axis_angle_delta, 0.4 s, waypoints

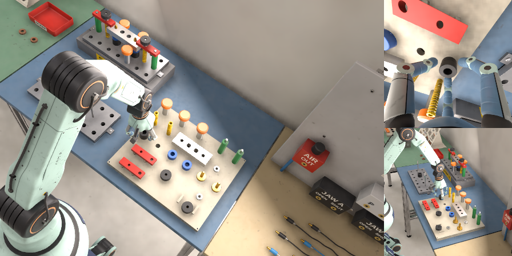R 435 -19 26, 10 -7 -99, 12 99 -6, 47, tips 0 -32 146, 27 16 146, -27 15 147. Base. Camera -61 -377 1149, 48 18 -86, 57 -81 16

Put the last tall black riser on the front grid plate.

position: 0.0 0.0 0.0; rotation: 0.02 0.09 -1.00 0.4; gripper: 3.8; thumb: 0.0 0.4 0.1; index: -0.3 -0.2 0.1; middle: 0.5 -0.3 0.0
base: 0.0 0.0 0.0
